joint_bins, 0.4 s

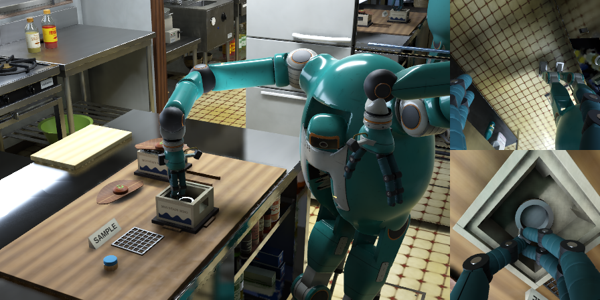R joints 76 54 -69 88 85 -85 -31, 503 -214 91, -1 0 -100, 18 98 0, 0, tips 0 -5 144, 12 6 146, -12 2 145. L joints 12 123 10 128 -56 81 -50, 281 338 295, 0 0 -100, 0 -100 0, 126, tips 0 75 145, 12 -74 147, -12 -74 147. Torso joints 486. Base. Camera 1176 1169 896, -48 -78 -40, -85 52 -1

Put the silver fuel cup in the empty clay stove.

129 128 128 129 129 127 128 0 128 118 133 128 140 133 128 134 130 128 128 128 128 128 128 128 255 128 128 128 128 128 128 128 128 128 128 128 128 128
